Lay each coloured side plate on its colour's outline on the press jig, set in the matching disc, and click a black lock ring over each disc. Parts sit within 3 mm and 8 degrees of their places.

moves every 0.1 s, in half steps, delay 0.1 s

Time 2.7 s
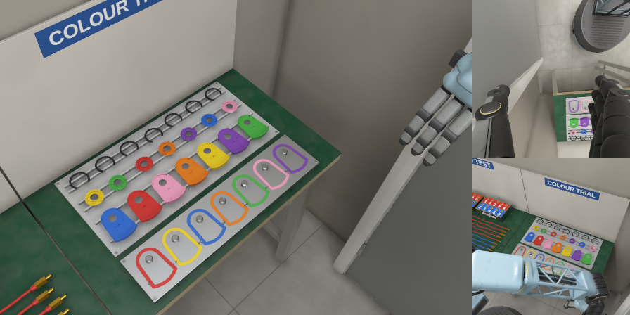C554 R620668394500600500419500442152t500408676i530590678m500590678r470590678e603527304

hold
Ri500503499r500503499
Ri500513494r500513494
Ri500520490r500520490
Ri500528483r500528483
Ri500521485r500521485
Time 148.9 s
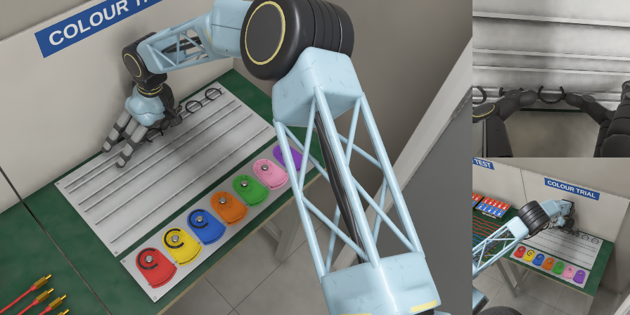C554 R462737437495600502428498431047t500463659i530625657m500534660r470625657e528596368

Rm500495500
Rt500503500m500495500
Rt500503499i500499501m500497499r500499501
Rt500504499i500494506m500496498r500495504
Ri500493506r500493506
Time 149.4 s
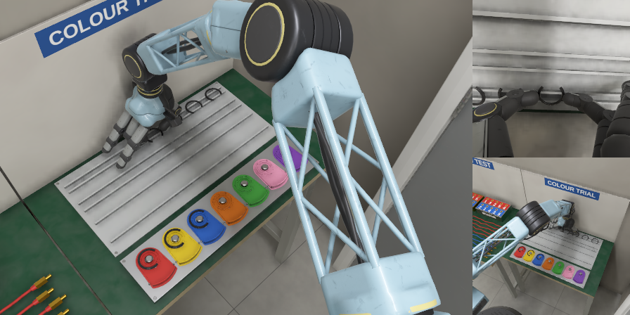C554 R462737437495600503428498431041t500466658i530624657m500531661r470624657e528597368

R500496498t500503499i500492506r500494505
R500488498i500494505m500497499r500494505
R502474498i500494504r500496503
R506460497500498500500t500502499i500497502r500499501
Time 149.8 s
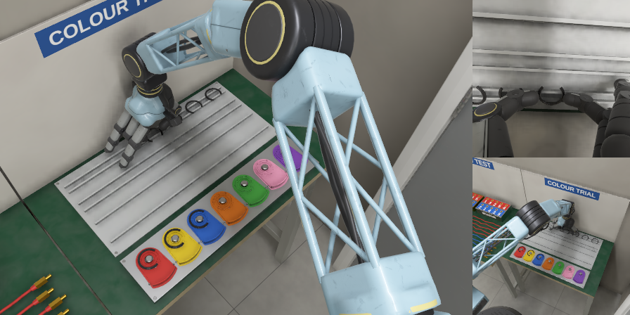C554 R462736436495600503428498431041t500467658i530616664m500531660r470616664e528596368

R515460485500490500500i500500499r500501499
R527474472500480500500m500498499
R540490458500472500500i500503498r500503497
R549498450500466500500i500503498
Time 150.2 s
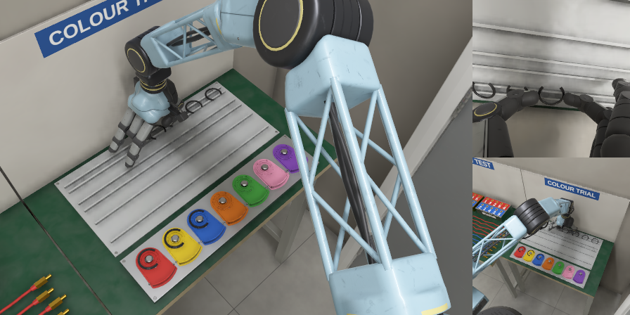C554 R466729433495600503435499424041t500467658i530614665m500531660r470614666e532589367

R552500443498462500500e557466495
R554500443498462498500i500502499r500507495e557470495
R556500443498462498500
R554498443500462500500
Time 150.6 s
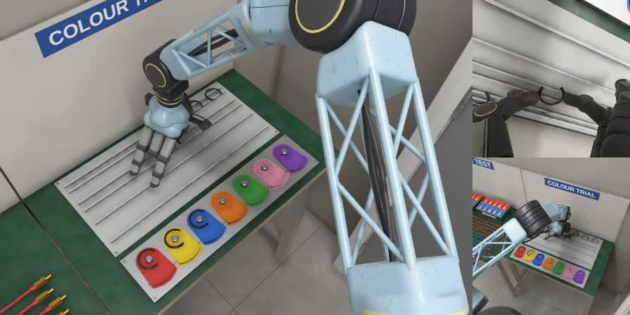C554 R476729421495600501456499410041t500467658i530618663m500531660r470617664e542582365

R556500443500462500500
R556500443500462500500r500499500
R554500443498462498500i500501499
R554500443498462498500r500499501
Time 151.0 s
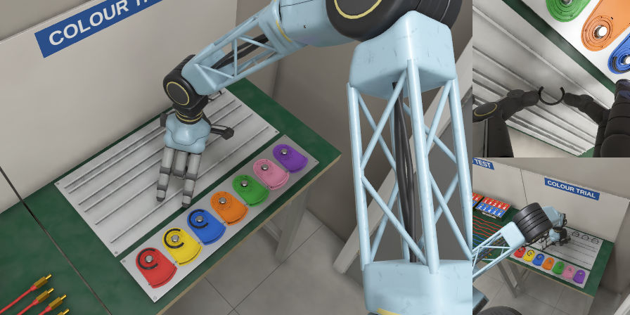C554 R488729410495600501482500402041t500467658i530618663m500531660r470619662e552575363

R556500443498462498500
R556500443498462500500
R554500443500462500500
R554504443500462498500
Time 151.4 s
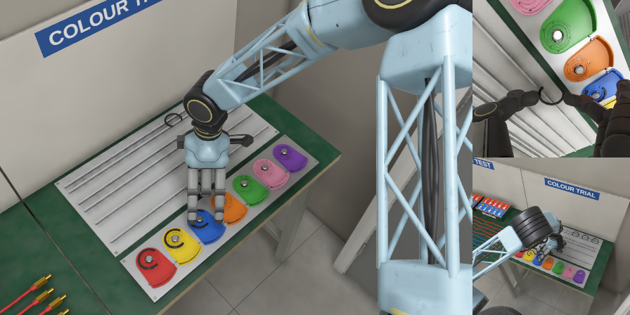C554 R499729398496600499509499400041t500467658i530619662m500531660r470619662e561570360

R547508448500466498500
R540516460498474498500
R527518472498482500500
R513516485498490500500
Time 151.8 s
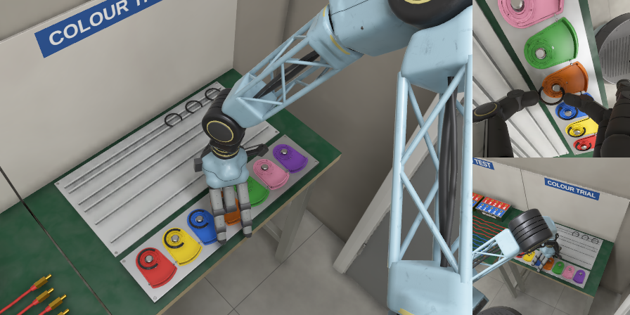C554 R508731389497600499531500405041t500467658i530619662m500531660r470619662e566566358

R505508494
hold
hold
R500500500
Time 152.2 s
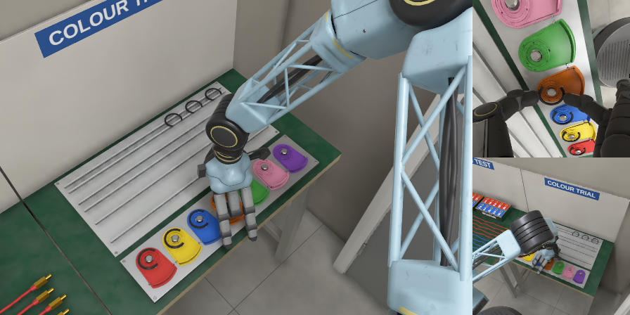C554 R509733387497600498534499406041t500467658i530619662m500531660r470619662e568567359

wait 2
R500504500
R500508500
R500512500
R500514500
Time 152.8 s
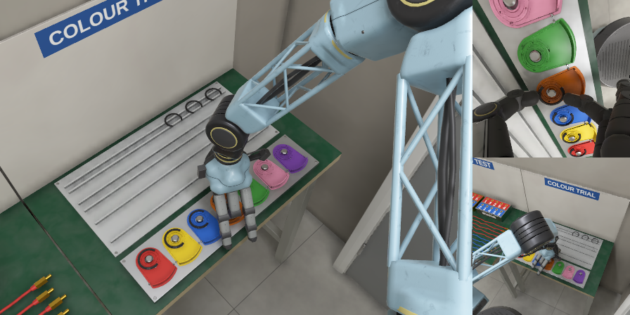C554 R509734387497600498534499406041t500467658i530619662m500531660r470619662e567568359

R500516500
R498516500
R500520500
R500526500
